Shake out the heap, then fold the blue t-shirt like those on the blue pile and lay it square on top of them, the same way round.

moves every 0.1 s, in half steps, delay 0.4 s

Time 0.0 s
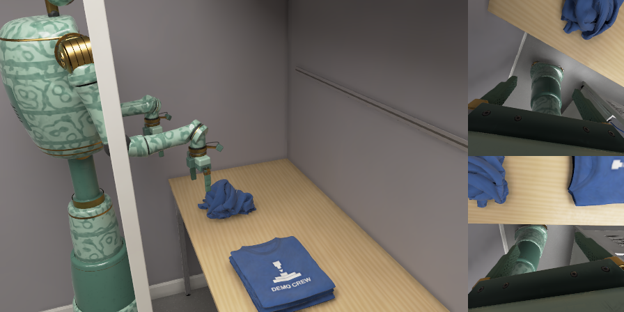C523 R459691623501600500552500415110e395632590 L403686699500600501552501415110e331632694

hold
B502500498
B506501492
B512502483
B518503475
B523504470
B526504465
B528504462
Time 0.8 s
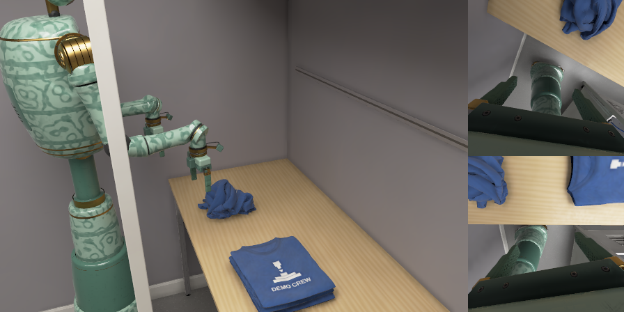C523 R460690622501600500550500413110e395632590 L406686699500600501550500414110e334632696

B528504462
B527504463
B525504467
B521503472
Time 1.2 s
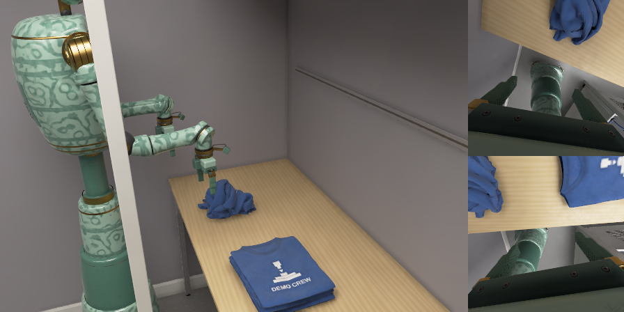C523 R467691617501600500541500409110e399632592 L421686700500600501541500409110e348632703

B515502479
L496498498 B509501487
hold
hold
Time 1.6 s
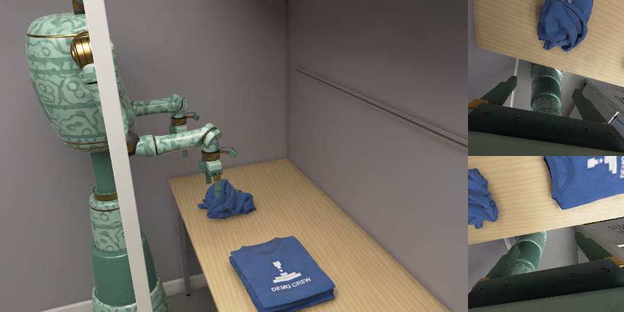C523 R473691612500600500532500405110e402632593 L435686698500600500532500405110e363632709

hold
hold
hold
hold
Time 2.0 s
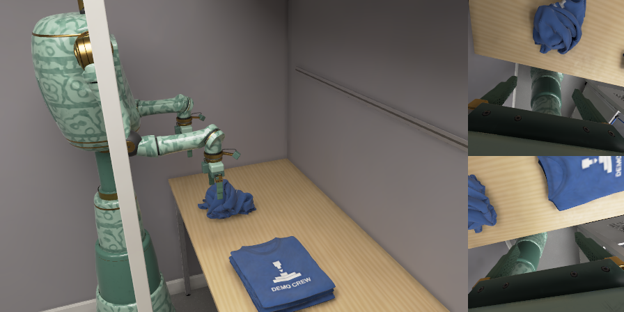C523 R474691610500600500530500405110e403632593 L438686697500600501530501405110e367632710

R498498499
hold
hold
hold
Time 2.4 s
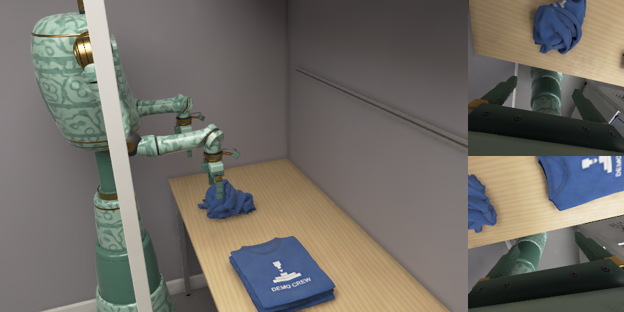C523 R474691610500600500530500405110e403632593 L438686698500600501530500405110e366632710

R500498500
Re499508502 L500498500e500508496
Re498518504 Le499516493
Re499522506 Le500522491
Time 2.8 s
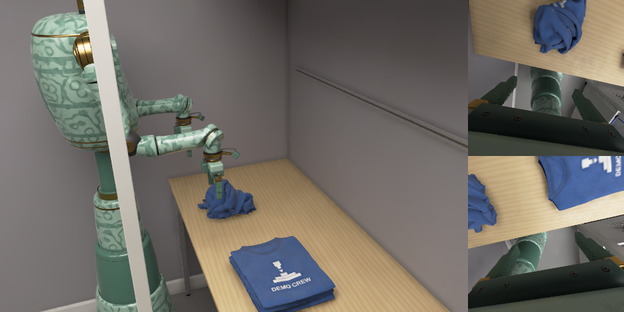C523 R474691610500600500530500405110e403632593 L438686697500600501530500405110e366632710

R500500500 L500500500
Re500510504 Le500510496
R500500500 L500500500
hold
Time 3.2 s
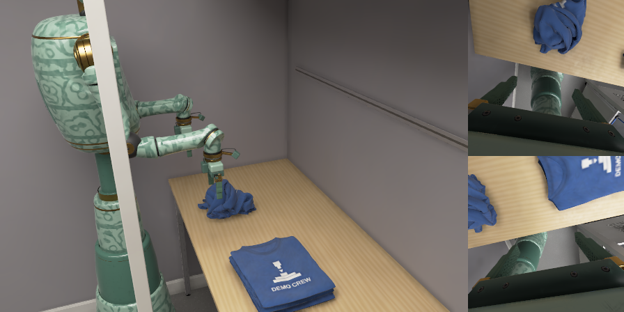C523 R474690610500600500530500405110e403635594 L438686698500600501530500405110e366635708

hold
hold
R498504517503500499500 L503506508
R496510538504500500500 L507514517499500497500
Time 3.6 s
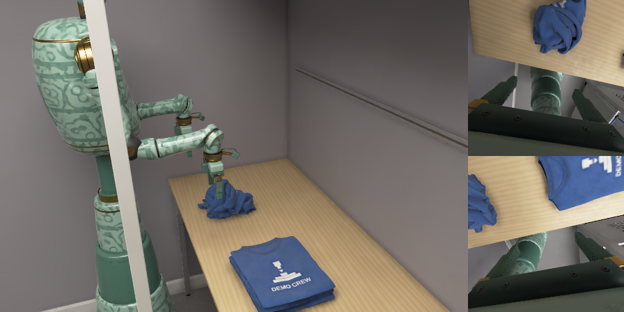C523 R474691610500600500530500405110e403636594 L438686697500600500530500405110e366636708

R494516560507500499500 L512522529496500494500
R492520577510500498500 L515526537496500494500
R491524583511500496500 L515528541496498494500
R491524585513500497500 L515530541496498494500
R491522583513500497500 L517530538496500491500
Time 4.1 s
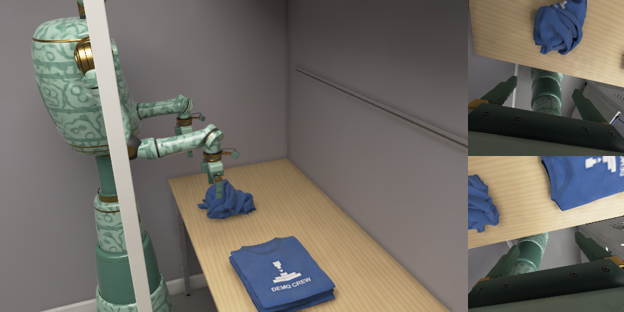C523 R473692613500600501530501405110e403636596 L439688699501600500530500405110e367636710

R491522583513500497500 L515528537496500491500
R492522581513500497500 L514530539497500492500
R491522583513500497500 L516530539496500494500
R490524582511502496500 L517528538496498494500
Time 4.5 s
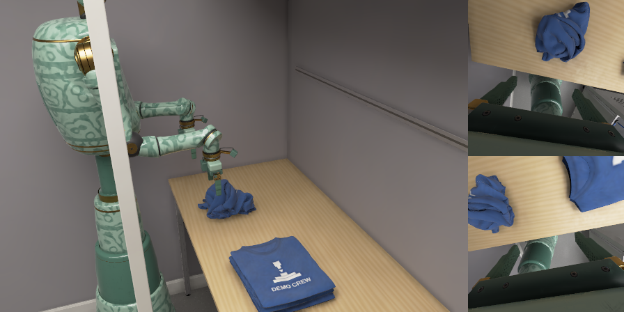C523 R472697633502599510530509405110e403636604 L442695708506600497531496405110e367635719

R491522583511502496500 L516528539497498492500
R491522583513500497500e519490525 L516528539496500491500
R491520579512500499500e528488516 L515528537496500494500
R493518562510500498500e524488514 L511524530498500495500
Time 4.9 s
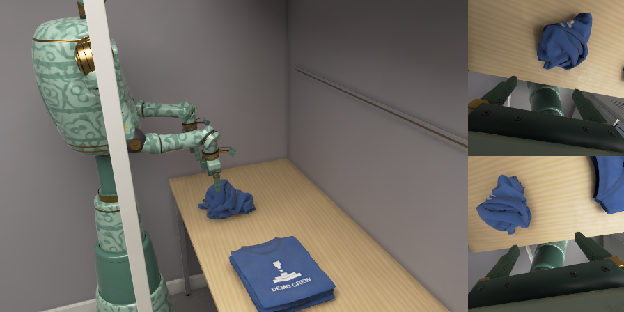C523 R470702648503598518530516406110e404635608 L445701715510599495530492405110e368635724

R495512545507500499500e515490514 L510516521498500495500
R497506523 L504506511
R496502507503500499500
hold
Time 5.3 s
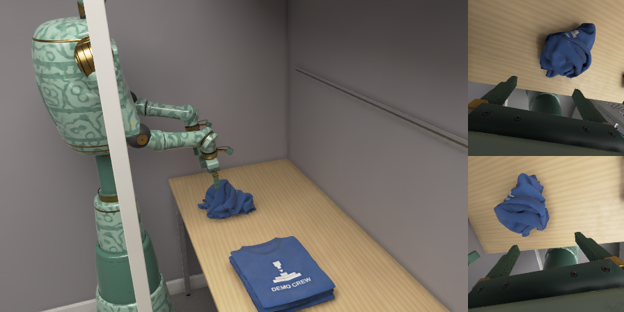C523 R468708668505597526529523407110e409632615 L449708725516598492530488405110e371633729

hold
R505484491506500501500 L500500496500500500478
R511466483514502503500 L500500491
R515446474524504506500 L498498486503498499500
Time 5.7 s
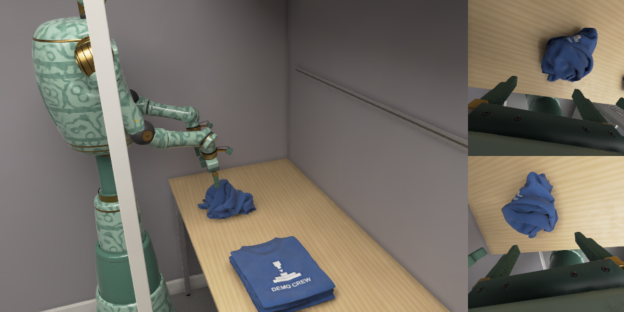C523 R468709672506596528530526408110e410631616 L450709727517598491530486406110e372632730

R517432466530504506500 L497496480505498498500
R518424464532504507500 L496496478505500498500
R518424464532504507500 L497498479504500500500
R520422465532504507500 L498498481504500500500
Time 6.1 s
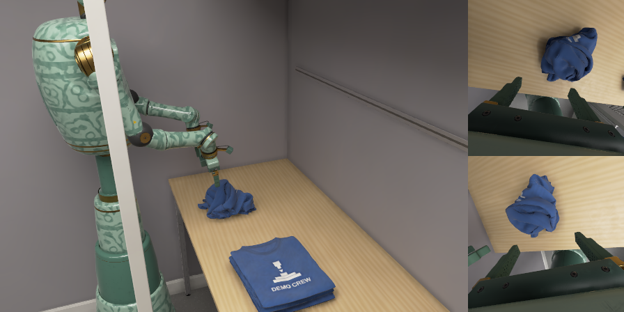C523 R469706671505594533529530409110e408632614 L450709726517598491530486406088e372632729

R517420466534504508500 L497498483504500500500
R517418466534504508500 L496498482504500500500
R515418467532504507500 L496498482504500500500
R515416467532504507500 L496496482504500500500
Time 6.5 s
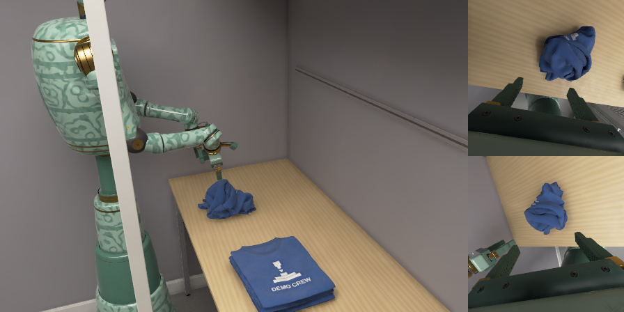C523 R473688663502583556524554419110e405635604 L450709721518598495531490405088e370634726

R513414466534504508500e508498471 L496496482504500500500
R512414468534504508500e507498472 L496498482504500500500
R511414470532504507500e509496469 L496498482503500499500
R509412469532504507500e510494467 L496496482503500499500
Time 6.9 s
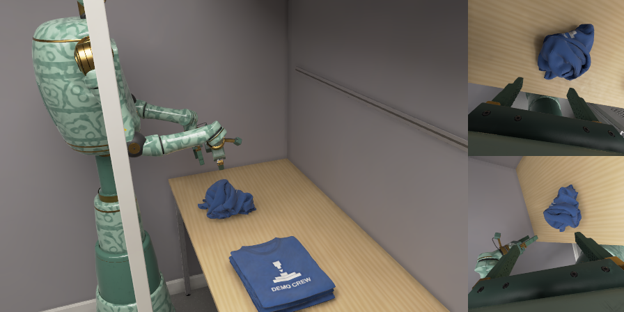C523 R476673657501570572519570432110e406635598 L449708718518598498531493405088e370634724

R509410469532504507500e510494467 L496498482503500499500
R507410468532504507500e509494469 L496498482503500499500
R507408468532504507500e508494471 L496498482503500499500
R506408470532504507500e508494475 L495496484504500497500
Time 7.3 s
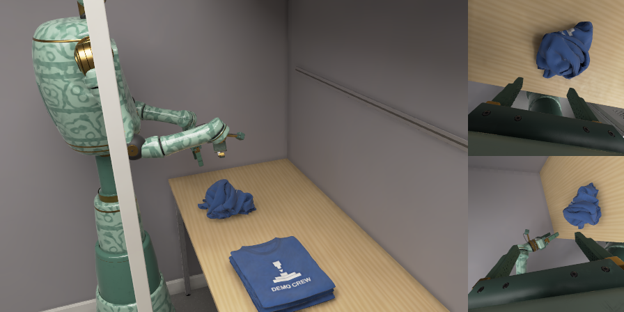C523 R479652649500548587512587452110e408634590 L448708714518598501531496405088e368635721

R506408471530504506500e507494477 L495496484
R506408471530504506500e505494480 L495498484503500499500
R504410471530504506500e505494485 L497498485
R503426477527502505500 L496498487503500499500
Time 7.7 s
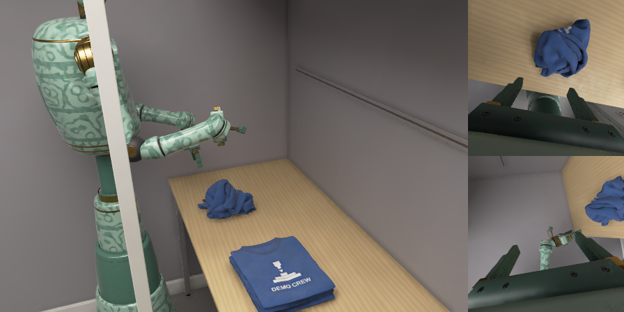C523 R480633642501527596506596473110e409633583 L447707710519598504531498405088e367636719

R501446485521502504500 L498498490
R500470491
R499488497
hold
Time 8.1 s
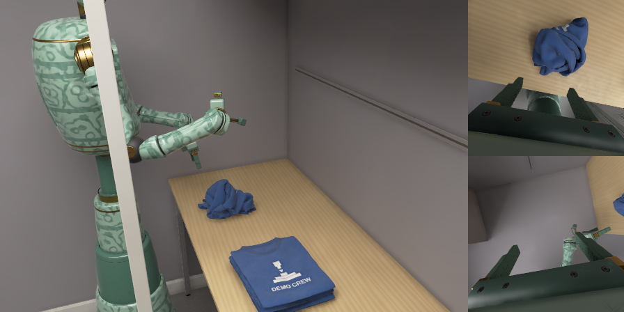C523 R481617637503509600502600491110e410632580 L447707707520598505531499405088e366636717

hold
R500500500 L498500499
R500506500e500502482 L498506499e501506503
R500516500e498506459 L498516499e503516504
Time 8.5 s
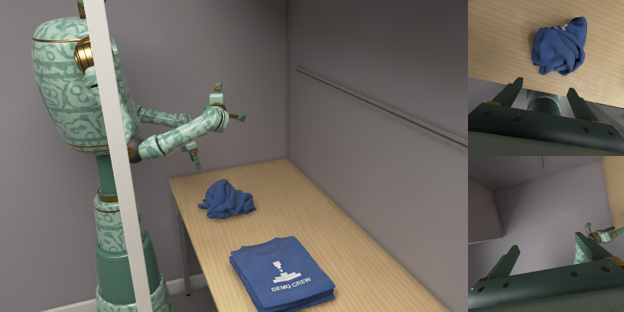C523 R481609635504500600500600500110e410632579 L446707706520598506531500405088e366636717

R498528499e499514450 L499526502e501528503
R499538497e499522453 L500536500e502538501
R499546497e498526459 L500546500e503542499
R500552500e499528466 L500552500e504540500
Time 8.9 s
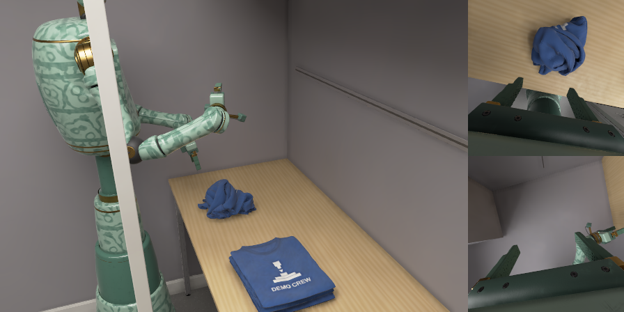C523 R482611635504500600500600500110e410632575 L446709706520598506531500405088e366637717

R499546502e500528473 L500546500e503540499
R500542500e502530479 L499542502e500540500
R498538499e502532483 L498538499e500542500
R498538499e501534485 L498538499e500542500
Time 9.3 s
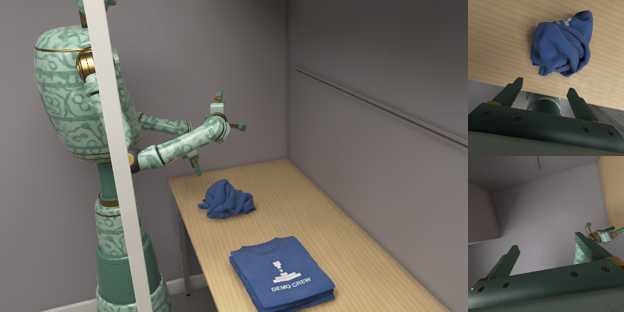C523 R482621635504500600500600500110e410638566 L446718706520598506531499405088e367646717

R498540499e501534485 L498540499e500542500
R500540500e503534486 L499540502e500542500
R500540500e503534486 L499540502e500542500
R500540500e502534487 L500542500e502542501
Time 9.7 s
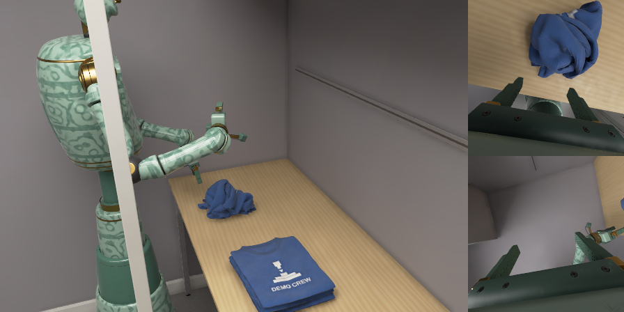C523 R481630635504500600500600500110e411644563 L446727706520598506531500405088e367654717

R500542500e502534487 L500542500e503542499
R500542500e502534487 L500540500e501542498
R500540500e502534487 L498538499e500542500
R498538499e501534489 L498540499e500542500
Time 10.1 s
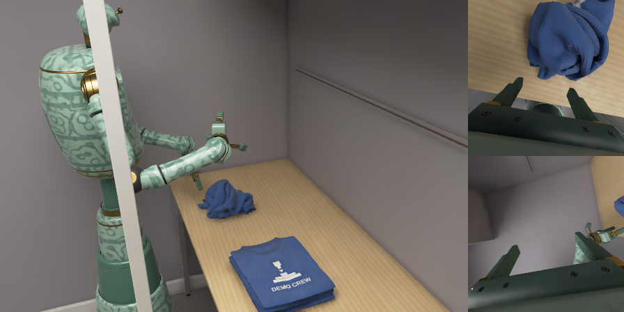C523 R482639635504500600500600500110e411652560 L446736706520598506531499405088e367663717

R498540499e501534489 L499542502e502542501
R500542500e502532487 L500542500e502542501
R499538502e505532487 L500538500e502542501
R500530500e505530485 L500530500e498542499
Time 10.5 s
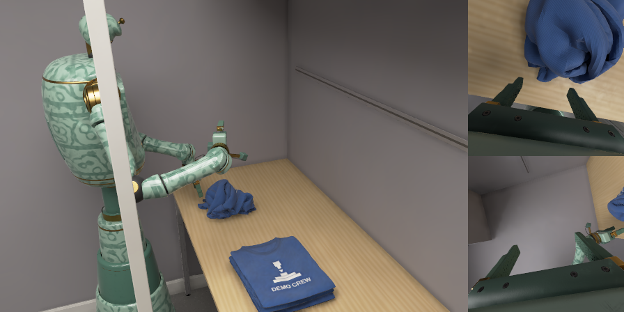C523 R482647635504500600500600500110e412659557 L446745706520598506531500405088e367672717

R498520499e505522485 L499520502e498536499
Re504508488 L500508500e500518500
hold
hold
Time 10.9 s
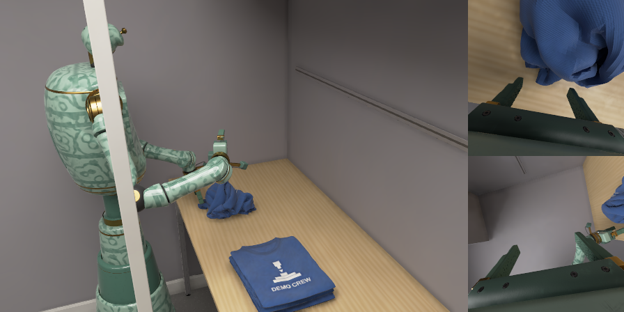C523 R482656635504500600500600500110e412666554 L446753706520598506531500405088e366681717

hold
R500502500
L500500500500500500485
L500506500
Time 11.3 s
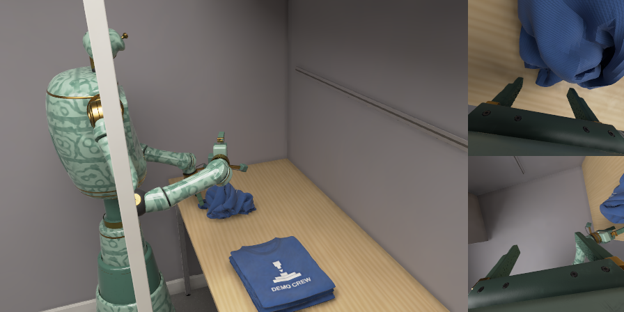C523 R481656635504500600500600500110e413667553 L446754706520598506531500405088e366684717

L502510501
L504518500
L506522501
L508526502502500501500
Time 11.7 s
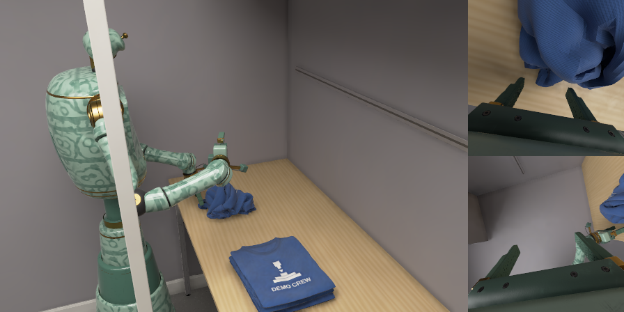C523 R482657635504500600500600500110e413667553 L446754706520598506531500405073e366684717

L508526502
L508524502
L505524503
L505518503
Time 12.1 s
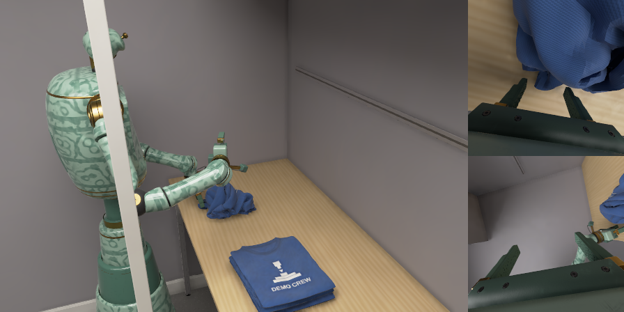C523 R482657635504500600500600500110e413667553 L448759706520598507531500405073e370683717

L502514501
L502512501
hold
hold
